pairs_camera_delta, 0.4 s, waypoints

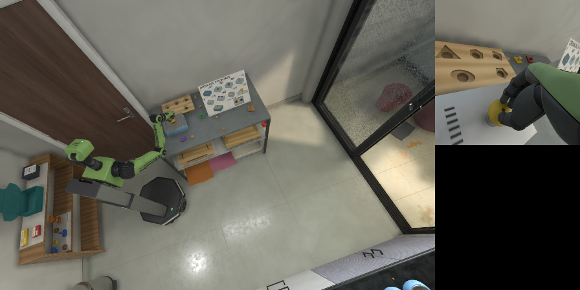R -407 -228 1794, 18 37 91, 48 -84 24, 14, tips 15 32 124, 24 61 125, 6 62 124, -10 40 66. Base. Camera 2447, -16 -41 -90

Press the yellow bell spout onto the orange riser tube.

position x=-3 y=-5 z=-14 rotation rx=+0.1 ry=+0.2 rz=-0.1 grip=-11 thumb thumb_x=+1 thumb_y=+7 thumb_z=+0 index index_x=-1 index_y=+3 index_z=+2 middle middle_x=+0 middle_y=+4 middle_z=+1 ring ring_x=+0 ring_y=+0 ring_z=-3
